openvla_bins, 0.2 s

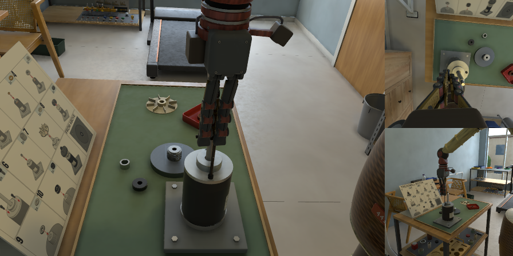R 30 8 537, -6 81 58, -17 -58 80, 4. Base. Camera 568, 6 -82 -57

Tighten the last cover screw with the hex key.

128 129 127 130 102 110 0 128 128 128
